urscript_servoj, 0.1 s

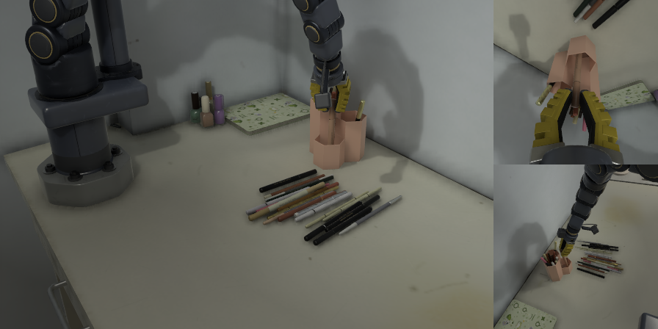R joints -39 15 -15 24 69 15 -122, 207 405 128, -25 34 -91, -77 -63 -3, 9. Camera 913 -201 501, -76 45 -47, 53 85 -4
servoj([-0.6829, 0.2615, -0.2584, 0.4204, 1.2020, 0.2704, -2.1293])
rq_move(230)

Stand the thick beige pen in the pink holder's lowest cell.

rq_move(192)
